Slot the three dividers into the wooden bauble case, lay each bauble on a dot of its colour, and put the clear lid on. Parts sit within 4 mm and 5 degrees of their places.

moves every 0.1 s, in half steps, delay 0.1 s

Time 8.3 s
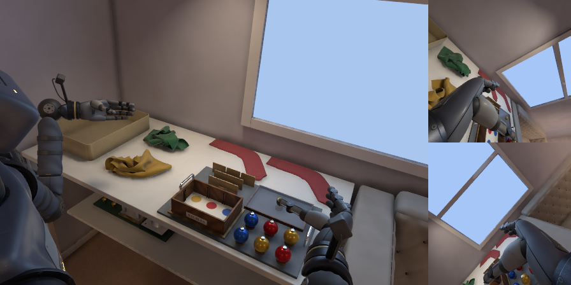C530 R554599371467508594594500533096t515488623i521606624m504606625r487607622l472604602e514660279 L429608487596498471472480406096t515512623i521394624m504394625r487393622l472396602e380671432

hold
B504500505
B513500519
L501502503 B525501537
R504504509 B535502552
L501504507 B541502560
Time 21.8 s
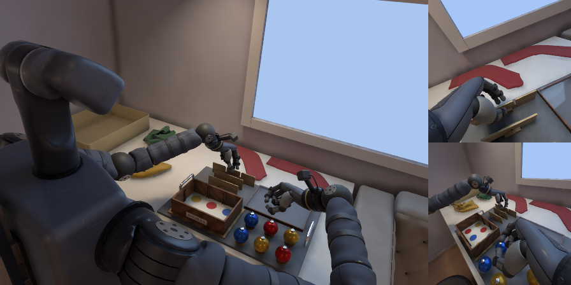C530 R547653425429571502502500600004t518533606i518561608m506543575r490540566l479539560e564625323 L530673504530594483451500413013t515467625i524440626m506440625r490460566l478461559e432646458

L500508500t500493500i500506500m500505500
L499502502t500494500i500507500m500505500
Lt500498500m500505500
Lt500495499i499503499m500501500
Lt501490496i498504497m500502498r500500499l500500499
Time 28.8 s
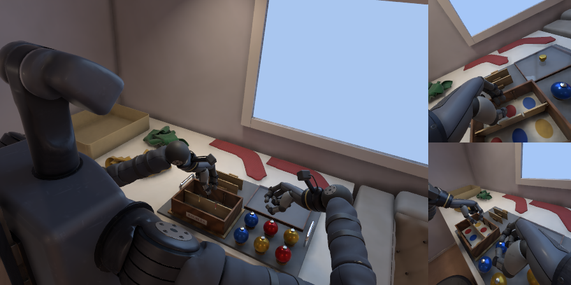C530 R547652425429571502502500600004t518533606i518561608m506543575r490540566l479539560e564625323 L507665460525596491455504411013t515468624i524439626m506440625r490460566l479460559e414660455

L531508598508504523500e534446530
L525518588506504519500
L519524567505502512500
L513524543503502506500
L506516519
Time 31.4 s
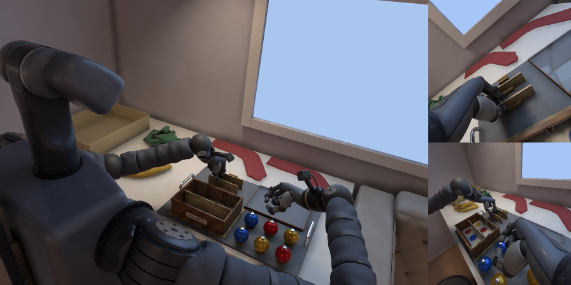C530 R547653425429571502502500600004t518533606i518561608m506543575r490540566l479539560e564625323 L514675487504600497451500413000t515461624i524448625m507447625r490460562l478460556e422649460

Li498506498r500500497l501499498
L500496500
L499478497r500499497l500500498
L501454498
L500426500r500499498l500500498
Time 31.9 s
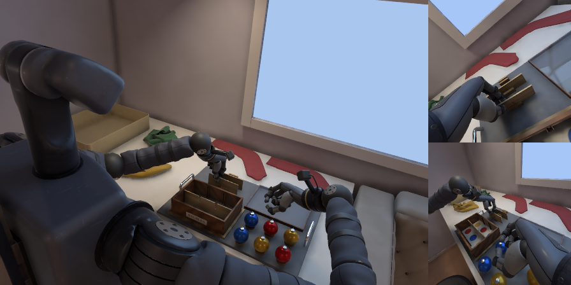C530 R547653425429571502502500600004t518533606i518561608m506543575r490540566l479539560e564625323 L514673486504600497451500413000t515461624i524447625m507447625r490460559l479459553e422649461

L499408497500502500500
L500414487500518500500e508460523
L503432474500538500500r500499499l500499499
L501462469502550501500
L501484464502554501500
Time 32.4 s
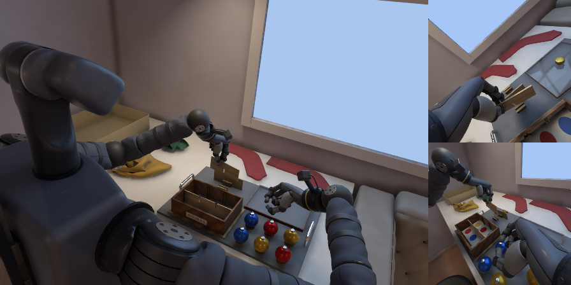C530 R547653425429571502502500600004t518533606i518561608m506543575r490540566l479539560e564625323 L515651483504600497435501424000t515461624i524448625m507447625r490458557l478459551e425640465

L500496462500556500500r499499499
L500500462500556500500
L502500462502556501500
L502500462502556501500
L500502462500556500500
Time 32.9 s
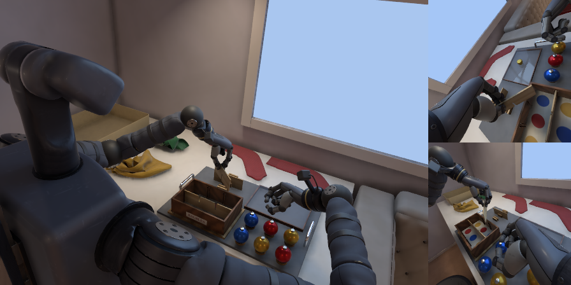C530 R547653425429571502502500600004t518533606i518561608m506543575r490540566l479539560e564625323 L515650472501600498406501467000t515461624i524448625m507447625r490457556l478458551e421640467

L500504462500556500500
L501508460500556500500
L502510458502556501500
L500514457502556501500
L500516457500554500500
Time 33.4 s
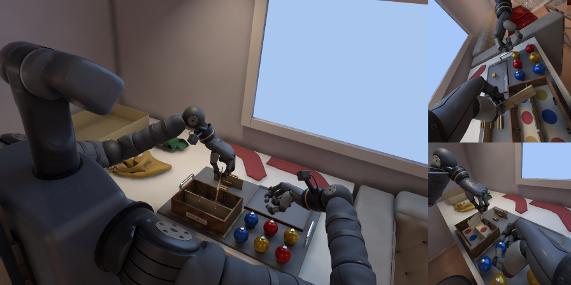C530 R547653425429571502502500600004t518533606i518561608m506543575r490540566l479539560e564625323 L515652462500600499401500514000t515461624i524448625m507447625r490457556l478458551e421640467

L502516462500544500500
L502512471500534500500
L500506484500518500500
L500502496500506500500
hold
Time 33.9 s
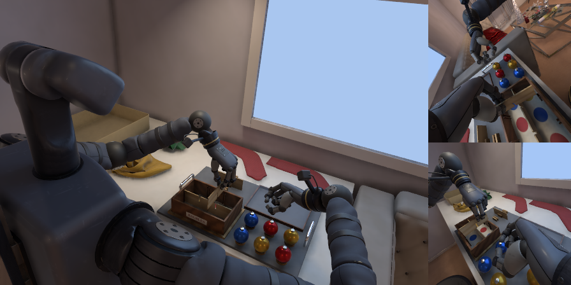C530 R547653425429571502502500600004t518533606i518561608m506543575r490540566l479539560e564625323 L516655454500600499413500549000t515461624i524448625m507447625r490457556l478458551e425640465

hold
hold
L496504500498498495500
L492510498498498492500
L492514498497498494500
L496512498
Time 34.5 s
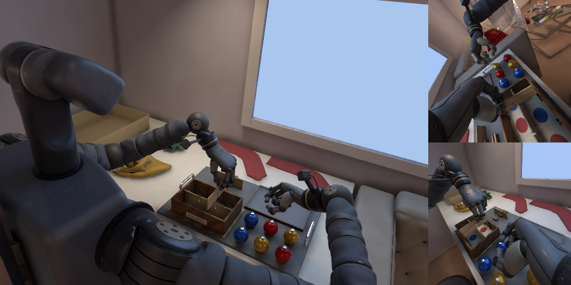C530 R547653425429571502502500600004t518533606i518561608m506543575r490540566l479539560e564625323 L515657453503600498413503549000t515461624i524448625m507447625r490457556l478458551e423642465

L499510497
R501500498 L497506496499500502500
L498506499495500504500
L501510503491500504500
L504516505491500504500
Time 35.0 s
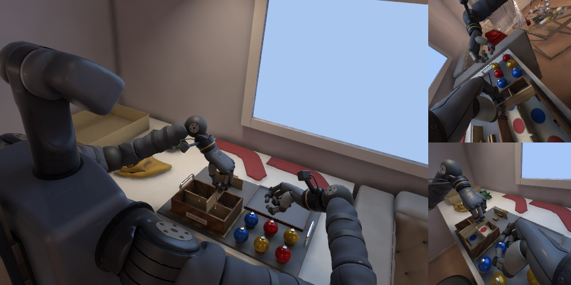C530 R547653425429571502502500600004t518533606i518561608m506543575r490540566l479539560e564625323 L514659453502600496412504548000t515461624i524447625m507447625r490457556l478458551e422644464

L502522505
L501516503
Lt502488496
hold
hold
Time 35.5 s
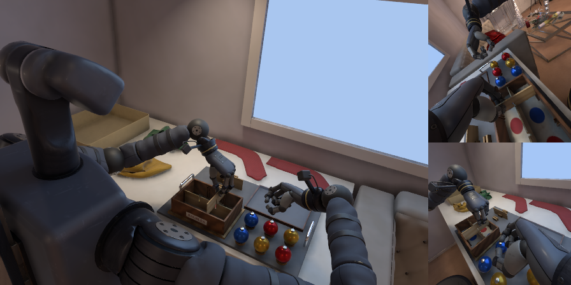C530 R547653425429571502502500600004t518533606i518561608m506543575r490540566l479539560e564625323 L515663454501600492412504548000t515461624i524448625m507447625r490457556l478458551e422645463

hold
L500520500
L500540500
L500548500
L499542502t501491497i499505498m499504498
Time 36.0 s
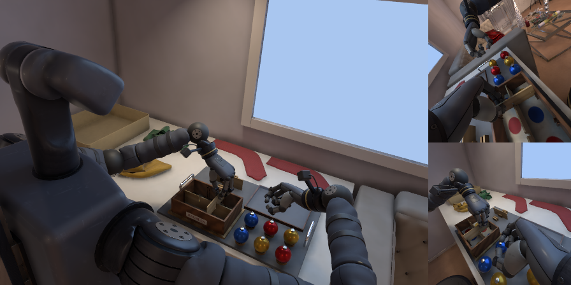C530 R547653425429571502502500600004t518533606i518561608m506543575r490540566l479539560e564625323 L515667454500600492412504548000t516461624i524447625m507447625r490457556l478458551e421647462

L498528499t500497499i500502499m500501499
Lt500501500i500499500m500499500
Lt500502500i500498500m500498500
Lt500503500i500497500m500497500
Lt500504500i500496500m500496500
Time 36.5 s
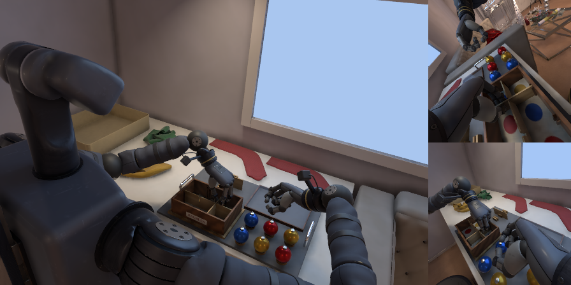C530 R547653425429571502502500600004t518533606i518561608m506543575r490540566l479539560e564625323 L515673454501600492412504548002t515463624i524446626m507446625r490457556l478458551e420650461

Lt500504500i500494500m500495500r500500503l500502504
Lm500496500r500501503l500501503
Lr500502507l501502506
Lr500501503l501500503
Lr500500502l500500503
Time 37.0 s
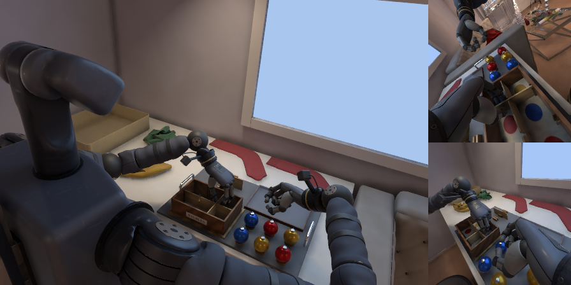C530 R547653425429571502502500600004t518533606i518561608m506543575r490540566l479539560e564625323 L515673454501600492412504548012t515467624i524440625m507440625r490458559l478460554e420650461

Lr500500502l500500502
hold
Lr500500502
Lr500500502l501500501
L500496500
L500476500
L500456504500496500500r500501501l500501501
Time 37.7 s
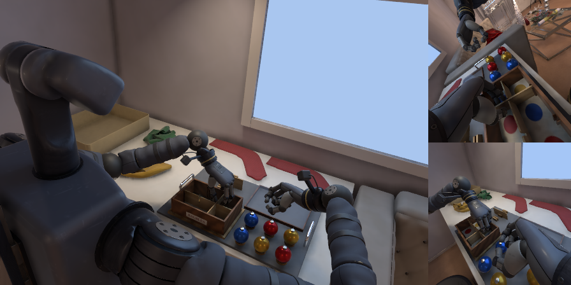C530 R547653425429571502502500600004t518533606i518561608m506543575r490540566l479539560e564625323 L515673454501600492412504548013t515467624i524439625m507440625r490459565l479460559e420649461

L503456520500478500500
L503468536499458502500
L503484545499448502500
L505496546501444503500
L505500546501444503500
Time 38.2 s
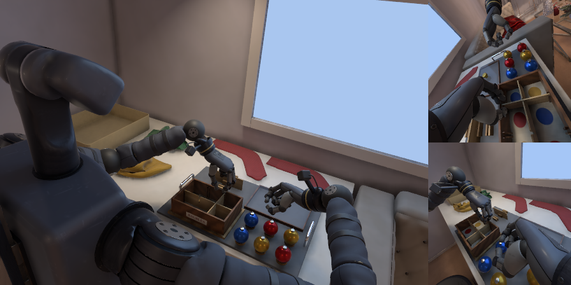C530 R547653425429571502502500600004t518533606i518561608m506543575r490540566l479539560e564625323 L516664462502600492402503518013t515467624i524439625m507440625r490460566l478461560e419647464

L505500546502444501500
L505500546502444501500
L505500546501444503500
L505500546501444503500
L505500546502444501500
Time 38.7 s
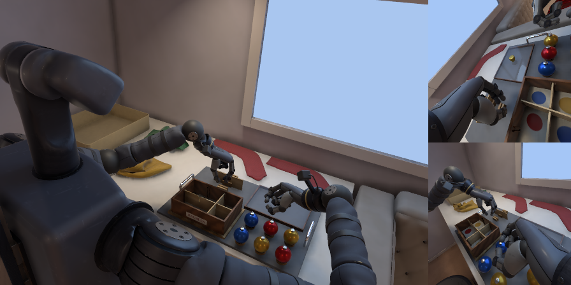C530 R547653425429571502502500600004t518533606i518561608m506543575r490540566l479539560e564625323 L517664475504600494406501465013t515467624i524439625m507440625r490460566l478461560e418647464

L505502546502446501500
L506504548501446503500
L506510556501444503500
L507516558501448503500e531486494
L506522553502458501500e525486495
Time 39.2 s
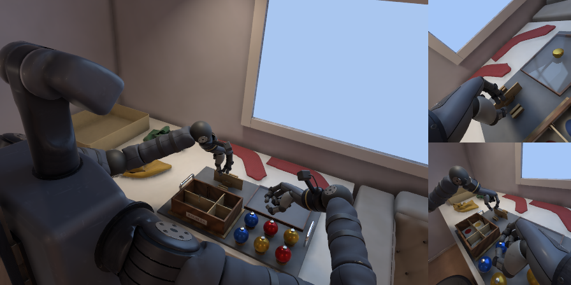C530 R547653425429571502502500600004t518533606i518561608m506543575r490540566l479539560e564625323 L519666489504600496436500423013t515467624i524439625m507440625r490460566l478461560e425646462

L504522543502472501500
L503514524500486500500
hold
hold
hold
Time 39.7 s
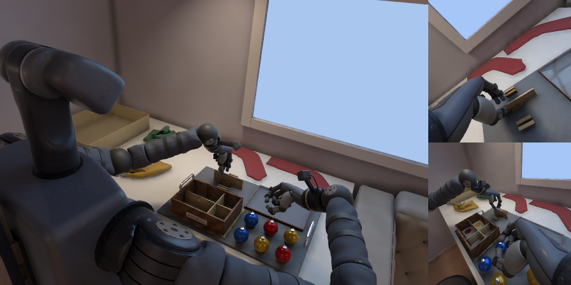C530 R547653425429571502502500600004t518533606i518561608m506543575r490540566l479539560e564625323 L520670496504600497451500413013t515467624i524439625m507440625r490460566l478461560e429644461

hold
L500516500
L500532500t500497500i500504500m500504500
L500528500t500496500i500505500
L500512500i500505500m500505500
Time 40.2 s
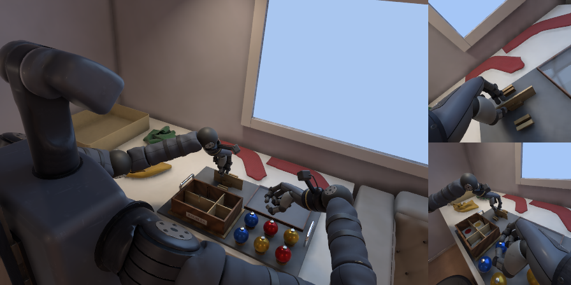C530 R547653425429571502502500600004t518533606i518561608m506543575r490540566l479539560e564625323 L520674496504600497451500413010t515466624i524441626m507441625r490460566l478461560e428645460

Lt500496500i500506500m500505500
Lt500497500i500506500m500505500
Lt500497500m500505500
Lt500498499i499502499m499501499
Lt500492497i498503498m499502498r500499499l501499498
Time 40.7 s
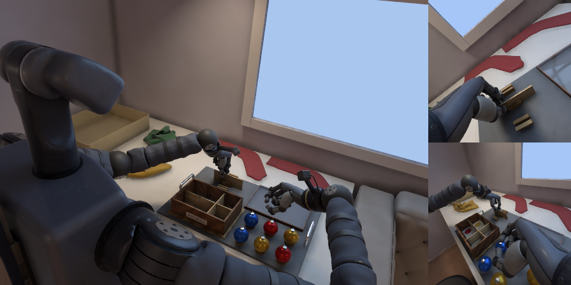C530 R547653425429571502502500600004t518533606i518561608m506543575r490540566l479539560e564625323 L520675496505600497451500413000t515463625i525448626m507448626r490460566l478461560e428646460

Lt501487495i498505497m499504497r500500497
Ll501499497
Li499506498m500505498r500500497
Lr500500497l501500498
Lr500500497l500500498
Lr500500497l500500498
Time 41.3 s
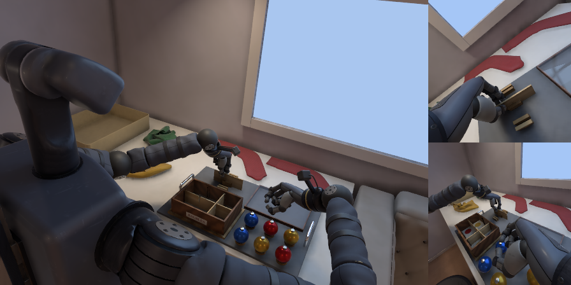C530 R547653425429571502502500600004t518533606i518561608m506543575r490540566l479539560e564625323 L520675496504600497451500413000t515461624i524447625m506447625r490460562l479460556e428646460

L500496500
L500478500r500499497l500499498
L500454500
L500426500
L499408497500504500500r500499498l500499498
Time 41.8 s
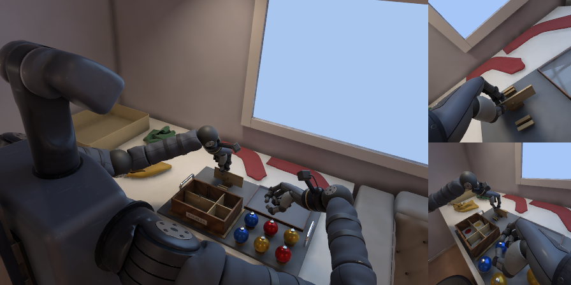C530 R547653425429571502502500600004t518533606i518561608m506543575r490540566l479539560e564625323 L520670496504600497451500413000t515461624i524448626m507447625r490459558l478459553e429644461

L492414485500520500500
L485432474502536501500
L480460466502548501500m499505497r500498499
L480484462500554500500e461504518
L478498461500556500500
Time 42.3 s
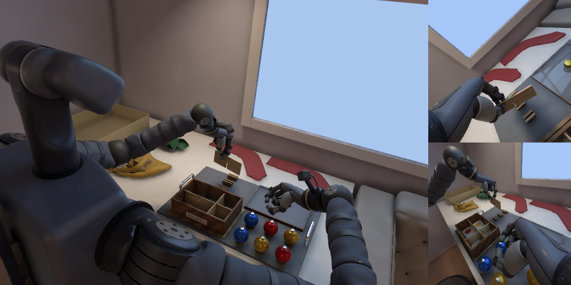C530 R547653425429571502502500600004t518533606i518561608m506543575r490540566l479539560e564625323 L517651491504600498432501427000t515461624i524448625m506447625r490458556l478458551e427638465

L478502461500556500500
L480500462500556500500
L479500459502556501500
L479502459502556501500
L478504461499556502500
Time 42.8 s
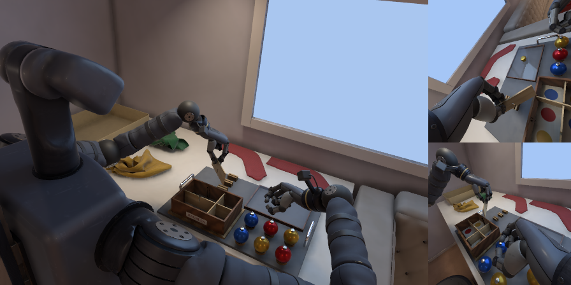C530 R547653425429571502502500600004t518533606i518561608m506543575r490540566l479539560e564625323 L511650480502600498404501472000t515461624i524448625m506447625r490457555l478458551e418641468

L477506458499556502500
L476510455500556500500
L475514454502556501500
L475516454502554501500
L478516461500546500500
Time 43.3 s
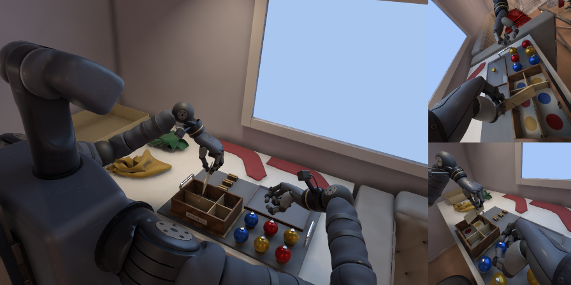C530 R547653425429571502502500600004t518533606i518561608m506543575r490540566l479539560e564625323 L505653469500600499403500525000t515461624i524448625m506447625r490457555l478458551e414642468

L484512471499534502500
L491508484499518502500
L498502495500506500500
hold
hold
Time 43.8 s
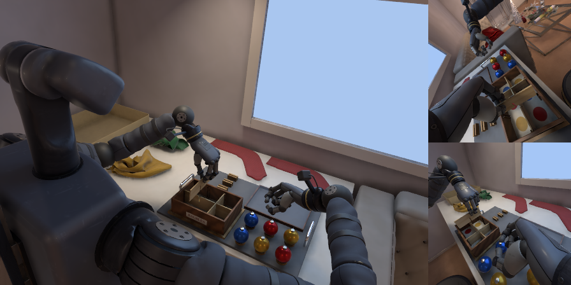C530 R547653425429571502502500600004t518533606i518561608m506543575r490540566l479539560e564625323 L501655462499600499413500549000t515461624i524448625m506447625r490457555l478458551e413643468

L500500500
Li498507498m500505498
hold
hold
L496502498497498496500
L495504497496498491500
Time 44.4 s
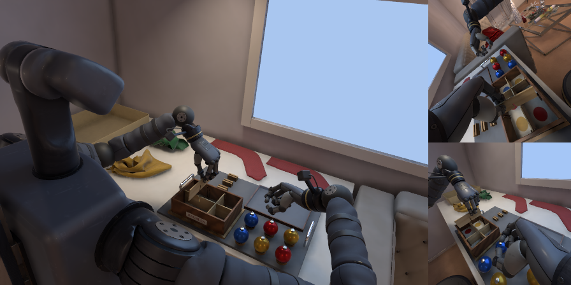C530 R547653425429571502502500600004t518533606i518561608m506543575r490540566l479539560e564625323 L501655462499600499413500549000t515461624i524448626m507447625r490457555l478458551e413643468

L494506499495498488500
L494506499497498489500
L496510498
L498512499499500497500
L499510497
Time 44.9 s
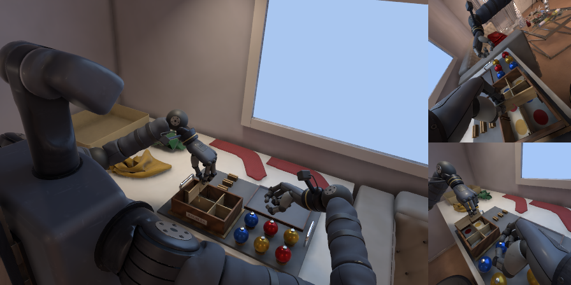C530 R547652425429571502502500600004t518533606i518561608m506543575r490540566l479539560e564625323 L500658461507600496412508548000t515461624i524448626m507447625r490457555l478458551e409647466

L497506496497500501500
L500506500494500503500
L503510504491500504500
L503516504493500505500
L503522504495500504500
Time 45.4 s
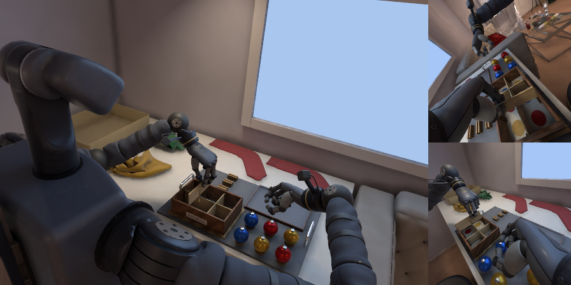C530 R547653425429571502502500600004t518533606i518561608m506543575r490540566l479539560e564625323 L501660461506599491412509547000t515461624i524448626m507447625r490457555l478458551e409649466

L501516503
hold
hold
hold
hold
L499486497
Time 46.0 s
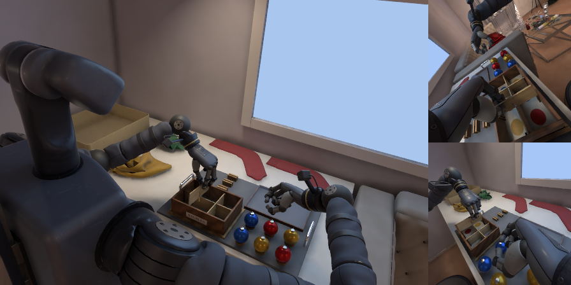C530 R547653425429571502502500600004t518533606i518561608m506543575r490540566l479539560e564625323 L501663462504599490412508547000t514461623i524448626m507447625r490457555l478458551e409649465

L499472497
L498468499505498496500
L496472498507498492500
L496482498510496490500
L497492496513496489500
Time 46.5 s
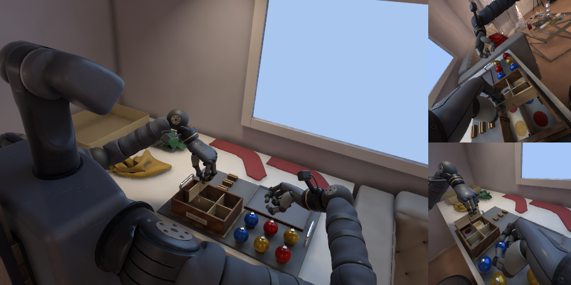C530 R547653425429571502502500600004t518533606i518561608m506543575r490540566l479539560e564625323 L501656462508599493412510546000t515461624i524448626m507447625r490457555l478458551e409647466

L499496497509496491500
Lt502490497i498507497
hold
hold
hold
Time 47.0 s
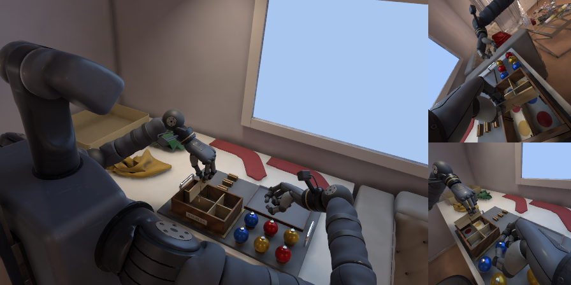C530 R547653425429571502502500600004t518533606i518561608m506543575r490540566l479539560e564625323 L501655461513599499411512545000t515462624i524449626m507447625r490457555l478458551e406649466

L498504499497498501500
L500510500496496503500
L500512500
L499512497
L497510496
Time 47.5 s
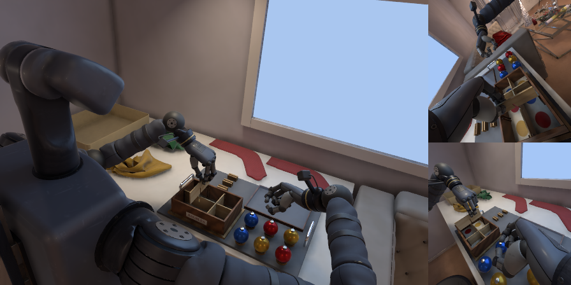C530 R547653425429571502502500600004t518533606i518561608m506543575r490540566l479539560e564625323 L501657461512599497410512543000t515461624i524449626m507447625r490457555l478458551e406649465

L497506496
L500506500496500503500
L503510504490500506500
L503516504
L503520504496500503500
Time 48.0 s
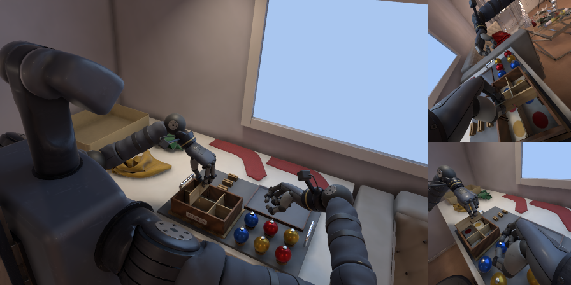C530 R547653425429571502502500600004t518533606i518561608m506543575r490540566l479539560e564625323 L501660461509599493410511542000t515461624i524449626m507447625r490457555l478458551e406650465

L501516503497500501500
hold
hold
hold
hold
L500512500
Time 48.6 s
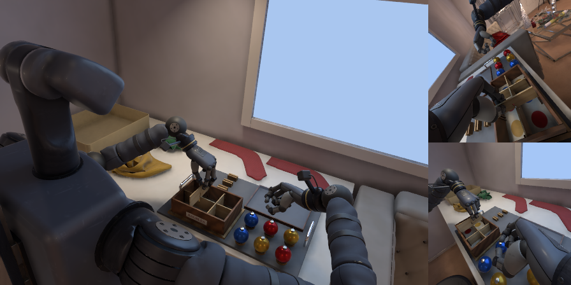C530 R547653425429571502502500600004t518533606i518561608m506543575r490540566l479539560e564625323 L501663461509599492410511542000t515461624i524449626m507447625r490457555l478458551e406651464

L498526499
L498534499
L500536500t503489496i498506497m499506497
L500534500
L500528500t502492497i499504498m499504497
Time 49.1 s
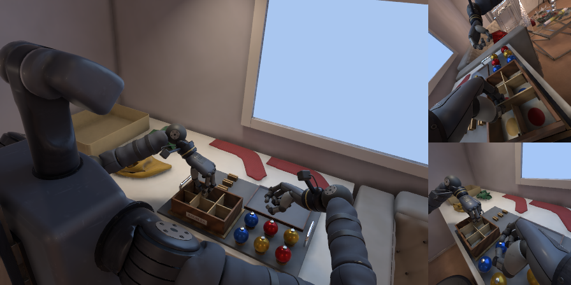C530 R547653425429571502502500600004t518533606i518561608m506543575r490540566l479539560e564625323 L501671461509599492410511542000t515461624i524449625m506447625r490457555l478458551e405654462

L498516499t501497499i500502499m500502499
L498506499t500501500i500499500m501499500
Lt500502500i500498500m501498500
Lt500503500i500497500m500497500
Lt500504500i500496500m500496500
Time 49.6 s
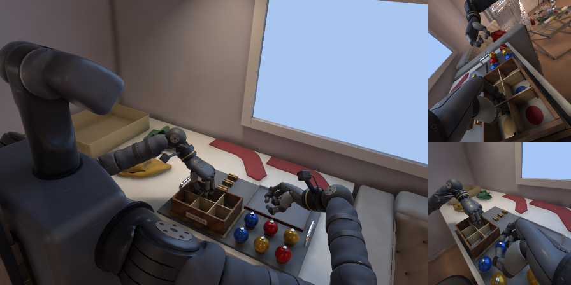C530 R547653425429571502502500600004t518533606i518561608m506543575r490540566l479539560e564625323 L501673461509599492410511542002t515463624i524447625m507445625r490457555l478458551e404655461

Lt500504500i500493500m500494500r500502504l501502502
Lt500502500l501502505
Lr500502507l500501504
Lr500500504l500501503
Lr500500502l500500502
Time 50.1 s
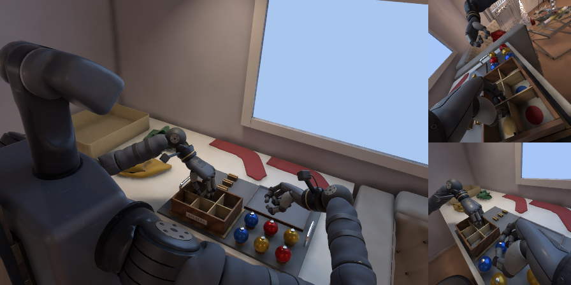C530 R547653425429571502502500600004t518533606i518561608m506543575r490540566l479539560e564625323 L501673461509599492410511542013t515467624i524439625m507439625r490459561l478460555e404655461

Lr500500502
Ll501500502
R497502501499500497500 L500496500r500500502l501501502
R488508498500494491500 L500478500r500500502l500500502
R478514495502488483500 L499456502
R465520493504480472500 L493438505496496500500r500501501l500500501
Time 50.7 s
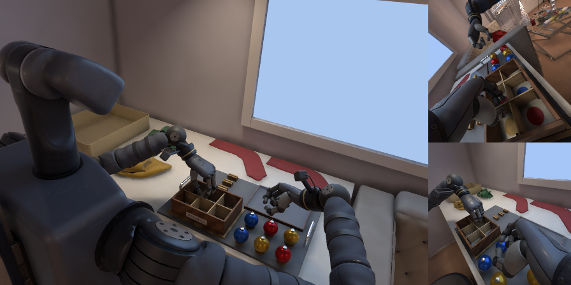C530 R546654425433574500499499600004t518533606i518561608m506543575r490540566l479539560e564625323 L501670461509599492410511542013t515467624i524439625m507439625r490459565l479461559e404654462

R458526493506476464500 L484430509490490501500
R454528493505474462500 L465446522478480504500
R453530490505474462500 L448468533468470505500
R455534491506474464500 L441484538463464505500
R459540492504478468500 L439488537461464504500
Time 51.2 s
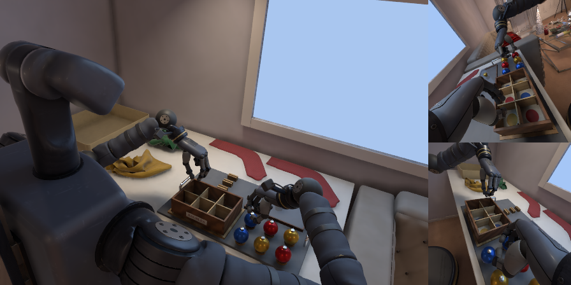C530 R535662422462592491476499597004t518533606i518561608m506543575r490540566l479539560e565625324 L492657466509596475404515523013t515467624i524439625m507439625r490460566l479461560e400651465

R473540495502486479500 L439492537461464504500
R486534497500492491500 L439492537463464505500
R496520498 L439492537463466505500
R500506500501500498500 L439492537462466507500
R500500500 L439492537462464507500
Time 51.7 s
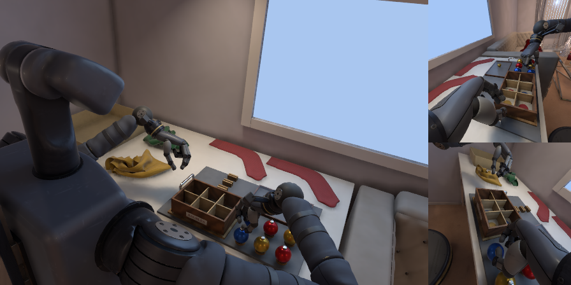C530 R531671421475596490466501594004t518533606i518561608m506543575r490540566l479539560e564627326 L475654476519583447402512484013t515467624i524439625m507439625r490460566l479461560e383653463

L441492534465466506500
L451494528470472504500
L464496521478480502500
L481498510487488502500
hold
